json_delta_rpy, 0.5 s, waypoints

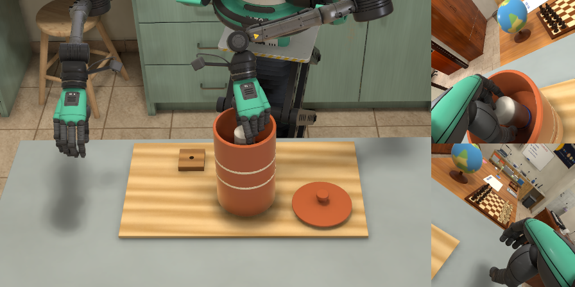R 690 -287 222, 20 6 -98, 94 26 21, 50, tips 15 14 124, 21 79 125, 4 79 125, -12 80 121, -28 82 109. L 571 86 237, 1 -2 -100, -84 -54 0, 38, tips 15 -11 124, 15 -83 126, 7 -44 74, -10 -40 66, -21 -39 60. Base. Camera 1785 442 1398, -69 -24 -68, -29 95 -4

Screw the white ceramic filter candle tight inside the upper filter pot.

{"right": {"position": {"x": 0.4, "y": 0.2, "z": -0.3}, "thumb": {"thumb_x": -0.2, "thumb_y": 0.8, "thumb_z": -0.1}, "index": {"index_x": 0.0, "index_y": 0.4, "index_z": 0.1}, "middle": {"middle_x": 0.0, "middle_y": 0.1, "middle_z": 0.0}, "ring": {"ring_x": 0.0, "ring_y": 0.2, "ring_z": 0.0}, "little": {"little_x": -0.4, "little_y": 0.1, "little_z": 0.6}}, "left": {"position": {"x": -0.8, "y": -0.7, "z": -0.9}, "rotation": {"roll": 0.3, "pitch": 0.7, "yaw": 60.8}, "thumb": {"thumb_x": 0.0, "thumb_y": -0.1, "thumb_z": 0.0}, "index": {"index_x": 0.0, "index_y": 0.2, "index_z": 0.0}, "middle": {"middle_x": 0.0, "middle_y": 0.0, "middle_z": 0.3}, "ring": {"ring_x": -0.1, "ring_y": 0.0, "ring_z": -0.8}, "little": {"little_x": 0.8, "little_y": 0.3, "little_z": -0.3}}, "base": {"forward": 0.0, "left": 0.1, "turn_left": 0.0}}
